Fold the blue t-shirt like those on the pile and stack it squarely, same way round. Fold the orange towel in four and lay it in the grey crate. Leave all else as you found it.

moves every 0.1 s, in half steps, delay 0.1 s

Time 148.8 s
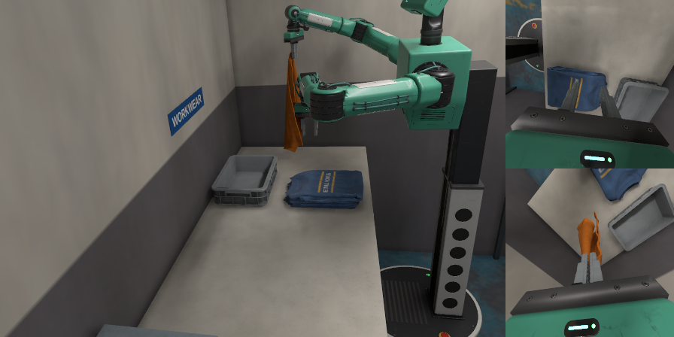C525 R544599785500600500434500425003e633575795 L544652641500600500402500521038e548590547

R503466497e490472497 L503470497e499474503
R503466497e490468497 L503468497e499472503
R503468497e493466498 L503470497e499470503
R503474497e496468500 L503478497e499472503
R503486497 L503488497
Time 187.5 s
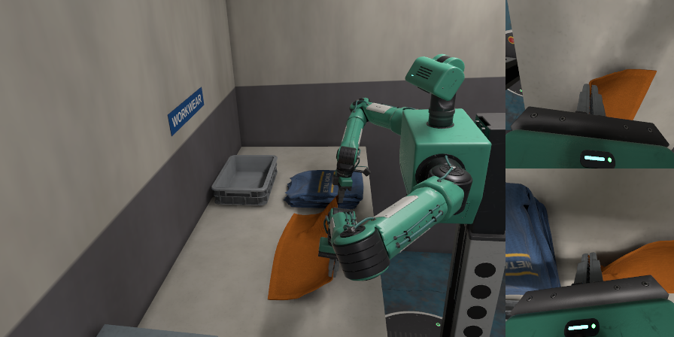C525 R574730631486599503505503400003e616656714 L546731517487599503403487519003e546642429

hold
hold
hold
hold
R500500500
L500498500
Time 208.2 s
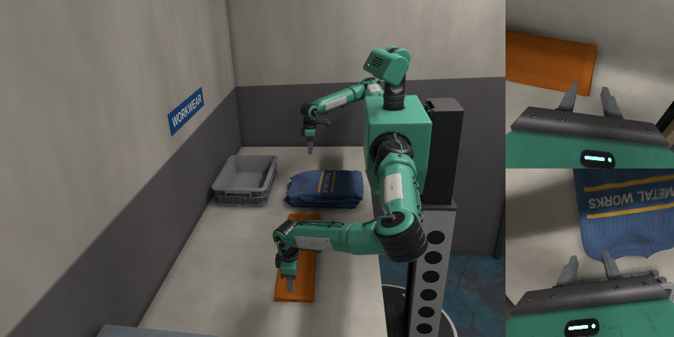C525 R554711730500600500481500402045e639646769 L511735515502599512481512403043e575647450

L505498491 B502497500
L504498494 B501498500
B501498500
L501500497
hold
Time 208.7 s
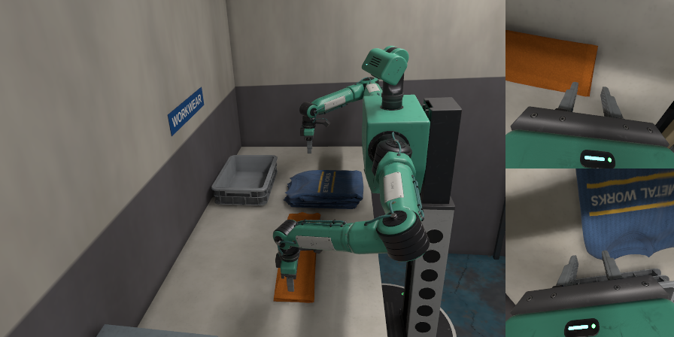C525 R553710732500600500481500402045e638646770 L511735515502599512481512403043e575647451

L502498499
hold
hold
hold
L501508504
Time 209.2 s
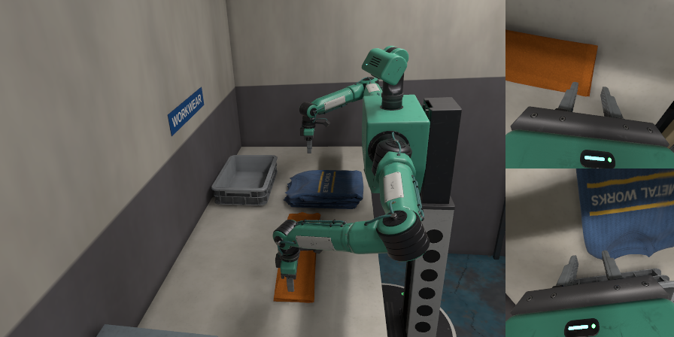C525 R553711732500600500481500402045e638646770 L511735515502599512481512403043e576647451

L501518508
L502526510
L502528510498500501500
L501530508
L501532508
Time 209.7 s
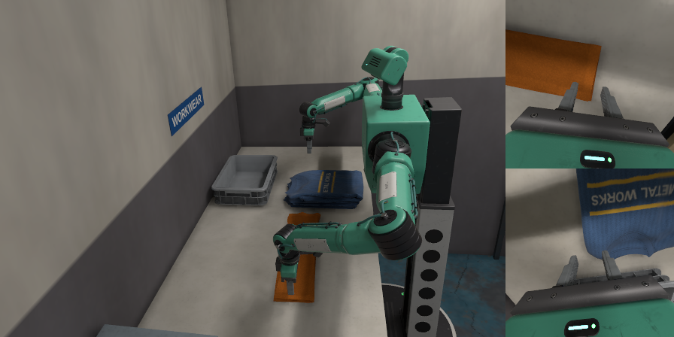C525 R553711732500600500481500402045e638646770 L511742518502599511480511403043e570647453

L500532506
L500530506
L501528504498500501500
L503522501
L504512499
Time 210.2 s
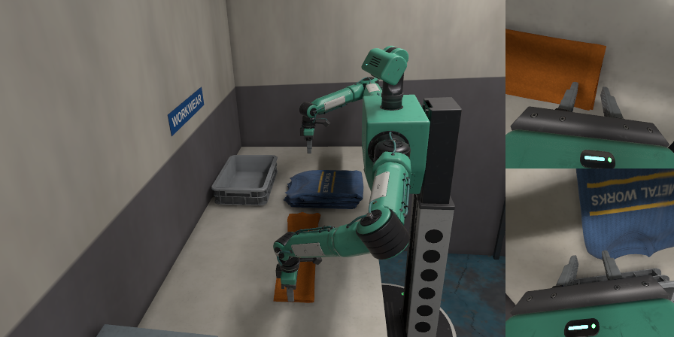C525 R553711732500600500481500402045e638646770 L511751519502599510481510402043e564648455

L502502499
hold
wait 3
L501498502
hold
hold
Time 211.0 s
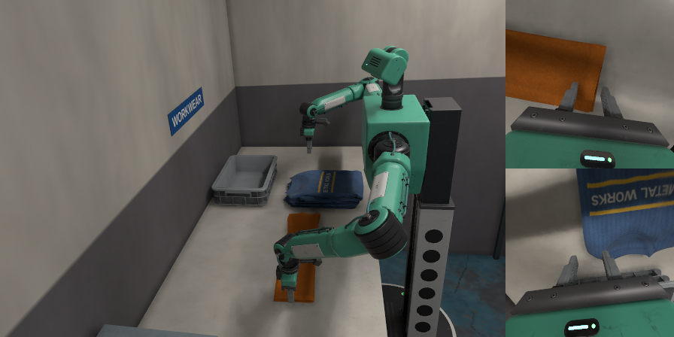C525 R553711732500600500481500402045e638646770 L510751519502599510481510402043e564648455

hold
L502500499
L502502499
L502504499
L503504501
L503504501
L502504499
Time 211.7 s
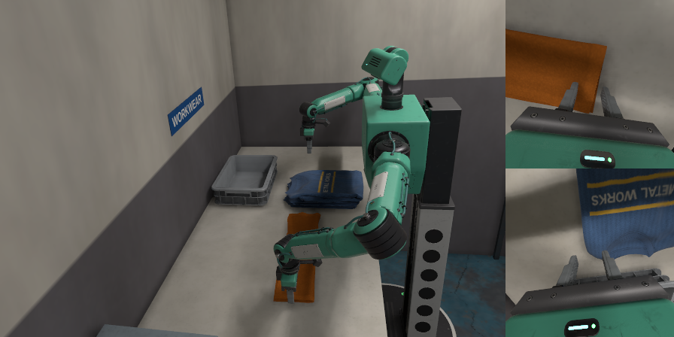C525 R553711732500600500481500402045e638646770 L511752519502599510481510402043e563648455

L502504499
L500504500
L500502500
L502502499
L503502501
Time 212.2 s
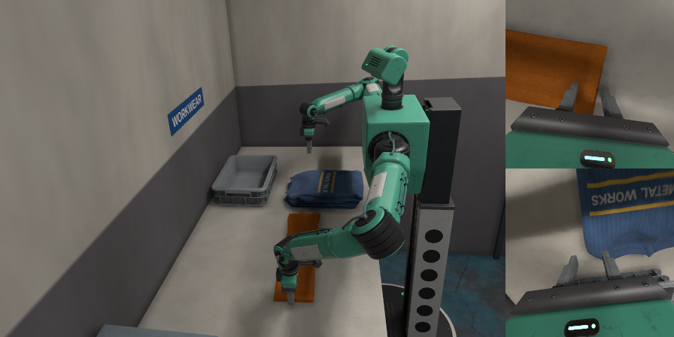C525 R553711732500600500481500402045e638646770 L510754519502599510480510402043e562648455

hold
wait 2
L502500499
L502502499
hold
L502502499
